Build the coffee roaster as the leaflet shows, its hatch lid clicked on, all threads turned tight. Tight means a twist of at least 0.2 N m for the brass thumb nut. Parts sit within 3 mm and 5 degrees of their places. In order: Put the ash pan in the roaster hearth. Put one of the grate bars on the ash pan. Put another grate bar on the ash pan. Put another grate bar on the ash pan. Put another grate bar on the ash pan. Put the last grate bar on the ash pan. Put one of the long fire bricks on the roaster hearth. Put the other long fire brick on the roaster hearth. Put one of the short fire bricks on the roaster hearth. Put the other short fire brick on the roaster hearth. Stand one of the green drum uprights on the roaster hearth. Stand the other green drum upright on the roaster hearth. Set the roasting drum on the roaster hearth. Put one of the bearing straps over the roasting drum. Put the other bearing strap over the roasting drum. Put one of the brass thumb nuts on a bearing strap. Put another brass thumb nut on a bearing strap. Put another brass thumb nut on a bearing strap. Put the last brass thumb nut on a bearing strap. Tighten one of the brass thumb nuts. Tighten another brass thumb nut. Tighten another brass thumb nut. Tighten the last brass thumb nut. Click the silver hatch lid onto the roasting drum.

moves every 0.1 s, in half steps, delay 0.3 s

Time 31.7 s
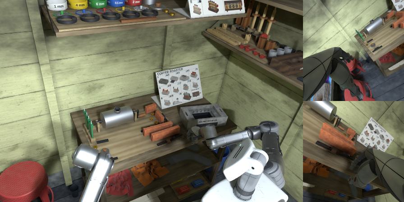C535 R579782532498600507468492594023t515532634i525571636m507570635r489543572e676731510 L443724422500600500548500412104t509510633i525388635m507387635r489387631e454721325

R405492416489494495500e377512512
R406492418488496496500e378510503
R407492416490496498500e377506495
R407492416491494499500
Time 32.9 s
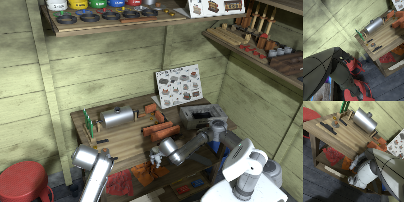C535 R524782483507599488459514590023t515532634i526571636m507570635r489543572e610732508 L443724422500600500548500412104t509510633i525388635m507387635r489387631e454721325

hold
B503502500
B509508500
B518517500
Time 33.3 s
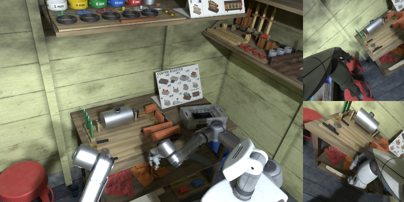C535 R523783482506599488459514590023t515532634i525571636m506570635r489543572e610732508 L443724422500600500548500412104t509510633i525388635m507387635r489387631e454721325

B527525500
B534531500
B540536500
B544541500
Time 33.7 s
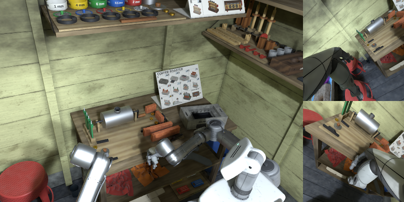C535 R517782485506599488459514590023t515532634i525571636m506570635r489543572e600732511 L437723424500600500548500412104t509510633i525388635m507387635r489387631e444721328

B547543500
B547543499
B546542500
B542539500
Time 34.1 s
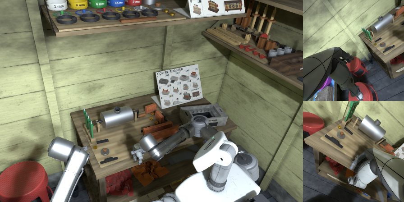C535 R493783493506599487459514590023t515532634i525571636m507570635r489543572e576732520 L413724432500600500548500412104t509510633i525388635m507387635r489387631e420721336

B538534500
B531528500
B523522500
B515514500
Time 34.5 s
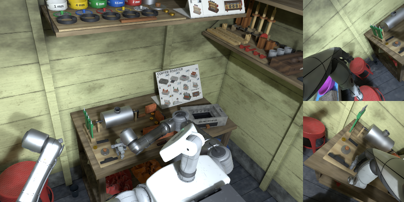C535 R470783500506599487459514590023t515532634i525571636m507570635r489543572e558732526 L391724440501600500548500412104t509510633i525388635m507387635r489387631e401721343

hold
hold
hold
hold
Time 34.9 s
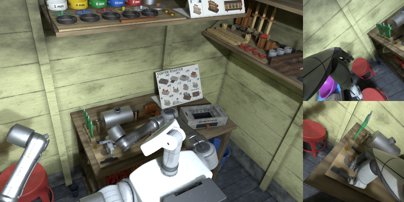C535 R456783505506599487459514590023t515532634i525571636m507570635r489543572e544732531 L376724445501600500548500412104t509510633i525388635m507387635r489387631e387721348

hold
R494512498
R493522493
R492528490500498500500
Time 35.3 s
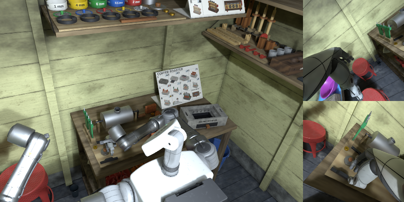C535 R457782505506599487459514590023t515532634i525571636m507570635r489543572e544732531 L378723445500600500548500412104t509510633i525388635m507387635r489387631e387721348

R493530493
R495532497
R500534497
R503528500
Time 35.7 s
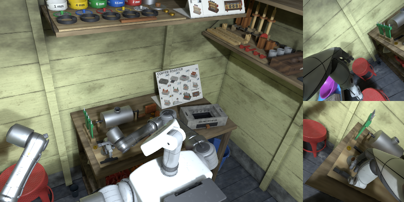C535 R455788504507599487458514590023t515532634i525571636m507570635r489543572e542736529 L377724445500600500548500412104t509510633i525388635m507387635r489387631e387721348

R503516500
R504506498 L504496498
hold
hold
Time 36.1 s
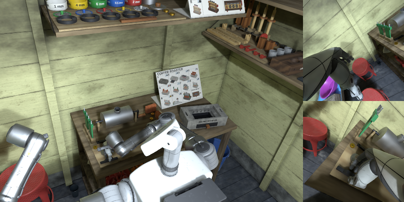C535 R454794504507599487458514590023t515532634i525571636m507570635r489543572e542739528 L377724445500600500548500412104t509510633i525388635m507387635r489387631e387721348

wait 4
R503498502
hold
R503498500
hold
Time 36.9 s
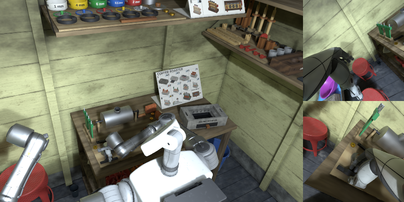C535 R454795504506599487458514590023t515532634i525571636m507570635r489543572e542740528 L377723445500600500548500412104t509510633i525388635m507387635r489387631e387721348

hold
R504498498
R505498496
R505498496
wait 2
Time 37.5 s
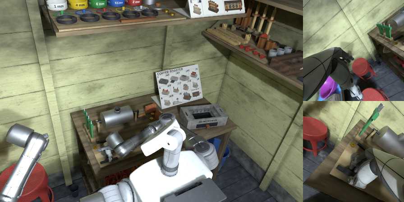C535 R455795503506599487458514590023t515532634i525571636m507570635r489543572e542740528 L377723445500600500548500412104t509510633i525388635m507387635r489387631e387721348

hold
Rt500502501i500496500m500496500
Rt501504501i500494500m500495500
Ri500494500m500495500
Rt501505500i500494500m500495500
Rt501506500i500494500m500495500
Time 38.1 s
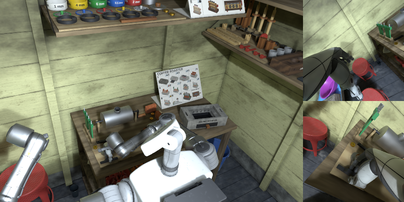C535 R455795503506599487458514590018t516533635i526568636m506567636r489543572e542740528 L377723445500600500548500412104t509510633i525388635m507387635r489387631e387721348

Ri500493500m500495500
Rt500502499i500498499m500499499
Rt501507497i499497498m500498498r500500499
Rt501512496i499496498m500497498r500500497
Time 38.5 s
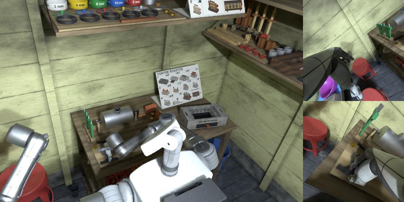C535 R455795503506599487458514590010t516537635i526562636m507563636r489543572e542740528 L377723445500600500548500412104t509510633i525388635m507387635r489387631e387721348

Rt501513496i499494498m500495498
R504482501t501512497r500500497
R511456505500502500500t501511497r500500497e501470508
R531440522500510500500t501511497r500500497
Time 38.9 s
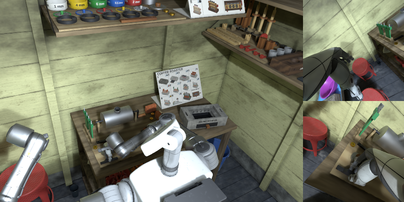C535 R455795503506599487458514590008t516538634i526562636m507563635r489543569e542740528 L377724445500600500548500412104t509510633i525388635m507387635r489387631e387721348

R562440543500520500500t501511496m499494497r500500497e554466528
R589452562500528500500e574446534
R600468570500532500500t501511496i498493497r500501497e585446532
R602480571500534500500e589448526
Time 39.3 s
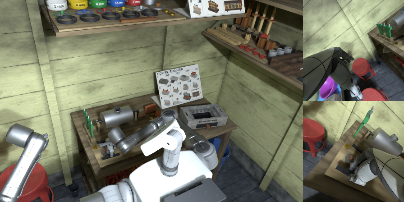C535 R462785508505599487465514593008t517538634i526562636m507563635r489543566e548734532 L377724445500600500548500412104t509510633i525388635m507387635r489387631e387721348

R602486574498534499500e594452519
R602486574500534497500t501511497m500495498r500501498e594468512
R603488572501534498500e591480505
R605490573500536500500t501511497i499493498r500501498e593484499
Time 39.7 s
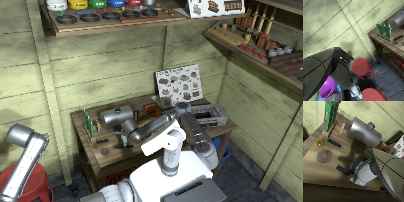C535 R480780522501599486485514598008t517538634i526562635m506562635r489544563e563725537 L377723445500600500548500412104t509510633i525388635m507387635r489387631e387721348

R602490574500536500500t501511497r500501499e589484494
R603490572501534498500t501511497r500502499e585482491
R603490572501534498500t501511497e584482488
R602488571500534500500t501511497e581480481
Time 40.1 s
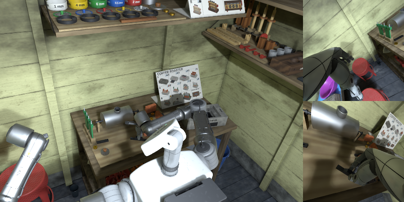C535 R502778538498599486511514598008t517538634i526562636m506563635r489545561e585719539 L377723445500600500548500412104t509510633i525388635m507387635r489387631e387721348

R602486571500534500500t501511497
R603488572501532498500t501511497
R603490572501532498500t501511497
R601490573501534498500t501511497
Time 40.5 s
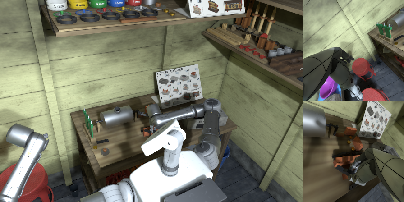C535 R526776556494599487539514591008t516538634i526562636m507563635r489547560e609714534 L377723445500600500548500412104t509510633i525388635m507387635r489387631e387721348

R599488571501534498500t501511496e544484479
R600488570500534500500t501511496e539478479
R602488571500534500500t501511496
R602488571501534498500t501511497
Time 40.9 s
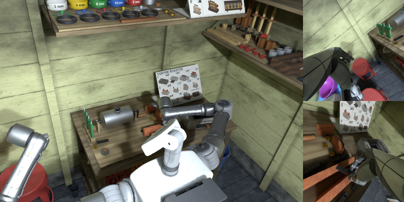C535 R546774570492599488558514580008t516538635i526562636m507563635r489547560e619712530 L377723445500600500548500412104t509510633i525388635m507387635r489387631e387721348

R600488570501534498500t501511497
R600490570503534500500t501511497
R600488570503532500500t501511497
R600490570501532498500t501511497e495502504
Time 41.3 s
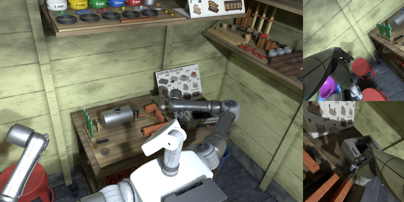C535 R570772588489599490579515560008t516538634i526562636m507563635r489547560e629708525 L377723445500600500548500412104t509510633i525388635m507387635r489387631e387721348

R597496570501534498500t501511497e487506508
R592508567503532500500t501511496e481512513
R585524560501528498500t501511496e474524516
R562538543502522497500t501511496e470528518
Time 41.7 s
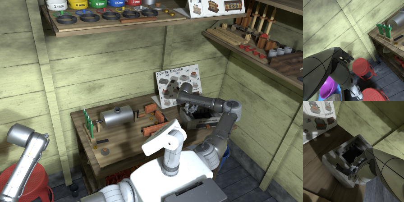C535 R592770603486599494591515538008t516538634i526562636m507563635r489547560e629708524 L377723445500600500548500412104t509510633i525388635m507387635r489387631e387721348

R531546522t501511497
R508536506503504500500t501511497
R501516498t501511497
R500500497501500498500t501511497
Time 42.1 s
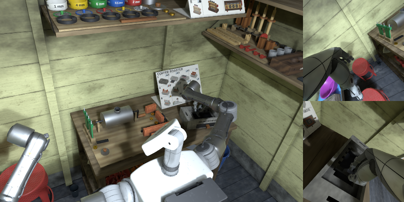C535 R606778613486599496596514523008t517538634i526562636m507563635r489547560e625713527 L377723445500600500548500412104t509510633i525388635m507387635r489387631e387721348

Rt501511497
Rt501511497
R498498499t501511496
Rt501511496
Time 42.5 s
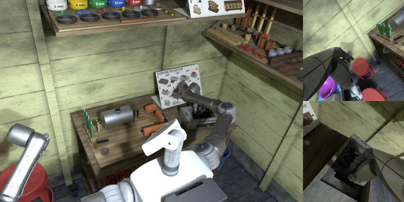C535 R606781613486599497596514523008t516538634i526562636m507563635r489547560e625714527 L377723445500600500548500412104t509510633i525388635m507387635r489387631e387721348

R497498498t501511496
Rt501511497
Rt500511497
R500496497t500511497
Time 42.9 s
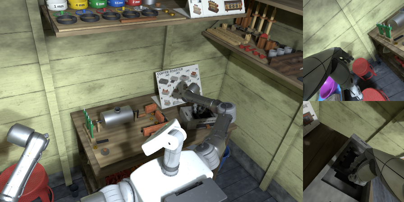C535 R606781614487599497596514523008t517538634i526562636m507563635r489547560e625714527 L377723445500600500548500412104t509510633i525388635m507387635r489387631e387721348

Rt501511497
Rt501511496
R500496497502500497500t501511496
R498496496502502494500t500511496
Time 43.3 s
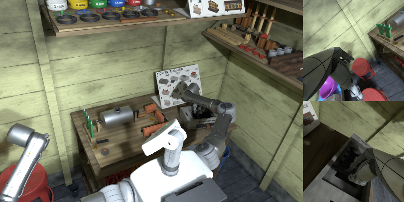C535 R605781614487599497596514523008t516538634i526561636m507563635r489547560e624714528 L377723445500600500548500412104t509510633i525388635m507387635r489387631e387721348

R496498495500502493500t500511497
R495498497501502491500t500511497
R495498497501502491500t500511497
R496498495501504491500t500511497
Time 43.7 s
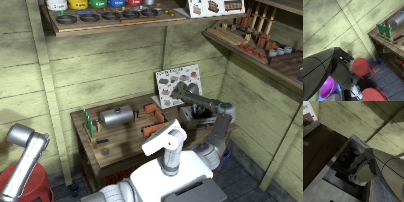C535 R605781613490599497597510522008t517538634i526561636m507563635r489547560e624715528 L377723445500600500548500412104t509510633i525388635m507387635r489387631e387721348

R496498495503504492500t500511496
R495498497503502492500t500512496
R498502496t500512496
R500506497t500511497
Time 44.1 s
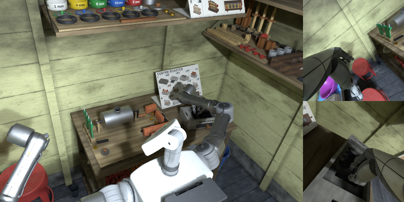C535 R604781613497600499598503520008t516538634i526561636m507562635r489547560e622715529 L377723445500600500548500412104t509510633i525388635m507387635r489387631e387721348

R501508498t500511497
R501508498t500511497
R501506498t500511496
R501506498t500511496
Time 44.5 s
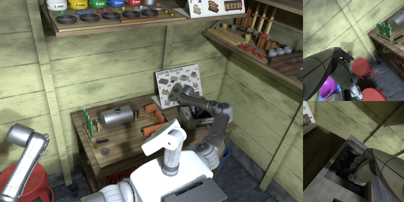C535 R604782613499600500598501519008t516538634i526561636m507562635r489547560e621716529 L377723445500600500548500412104t509510633i525388635m507387635r489387631e387721348

R500506497t500511496
R501506496t500511497
R501504498t500511497
R501500498t500511497
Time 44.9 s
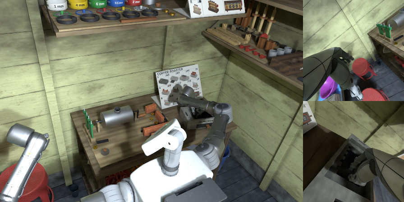C535 R604784613499600500598501519008t517538634i526561636m507563635r489547560e621717529 L377723445500600500548500412104t509510633i525388635m507387635r489387631e387721348

Rt500512496
Rt500512496
Rt500509497i499495498m500497498
Rt500503499i500498499m500499499
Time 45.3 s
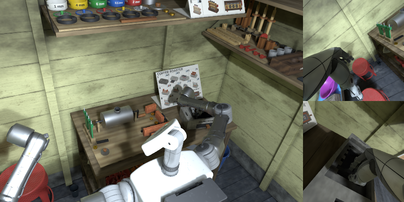C535 R604785613499600500598501519008t516538634i526561635m507563635r489547560e621718530 L377723445500600500548500412104t509510633i525388635m507387635r489387631e387721348

Rt500499500i500501500m500501500
R501496498
R500490497t500499500i500501500m500501500
R498466496500498500500t500499500i500501500m500501500
R490444493499492502500t500497500i500503500m500503500
R457440482498472506500i500504500m500503500r500499501
R423450471497452508500i499504500r500498505e522462486
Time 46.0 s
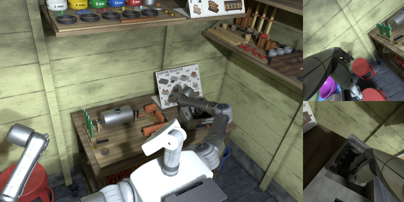C535 R604783613499600499598501520012t516536634i526563636m507564635r489547560e621717529 L377723445500600500548500412104t509510633i525388635m507387635r489387631e387721348

R408470465496440509500r500497507
R400488465492436511500r500497507
R399500463490434510500r500499506
R399504463490434510500
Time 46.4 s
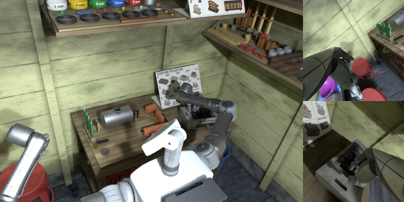C535 R592773609495600497590505544017t516533634i526567636m507567635r489545563e625711527 L377723445500600500548500412104t509510633i525388635m507387635r489387631e387721348

R399506463490434510500
R399508463489436509500r500500501e480500511
R396508464488436506500
R395508466487434505500r500500501
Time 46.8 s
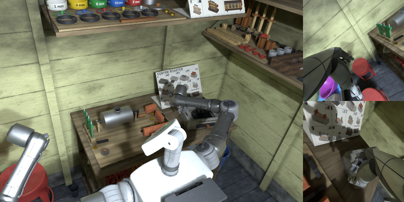C535 R567773600493599486553516584018t516533634i525568636m507567635r489544570e626710526 L377723445500600500548500412104t509510633i525388635m507387635r489387631e387721348

R396508464487434505500
R396508464488434504500
R396510464487434501500
R396516464488436499500
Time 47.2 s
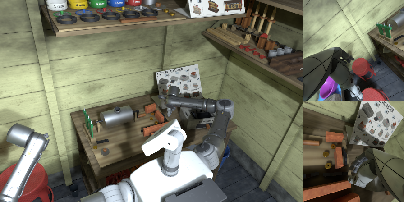C535 R547775593498597476513524596018t516533634i525568636m507567635r489544571e621710529 L377723445500600500548500412104t509510633i525388635m507387635r489387631e387721348

R402528466490440498500e427518525
R412538468490448498500
R441540476494464498500
R470542487497480500500
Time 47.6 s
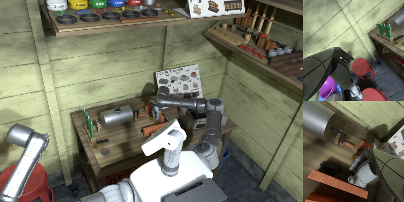C535 R525778585513594469467533588018t516533634i525568636m507567635r489544571e609714534 L377723445500600500548500412104t509510633i525388635m507387635r489387631e387721348

R492526494
R501508498
hold
R503498500500500500500
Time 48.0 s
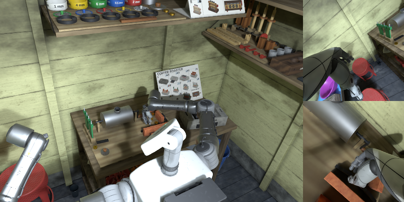C535 R514787581522593469447538576018t516533634i525568636m507567635r489544571e596719537 L377724445500600500548500412104t509510633i525388635m507387635r489387631e387721348

hold
hold
hold
hold
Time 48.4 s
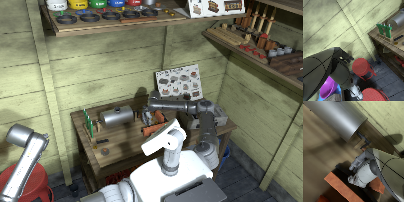C535 R514787581522593469447538576018t516533634i525568636m507567635r489544571e596719537 L377724445500600500548500412104t509510633i525388635m507387635r489387631e387721348

R504498498
R506498499
hold
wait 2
R500512497t500497500i500503500m500504500
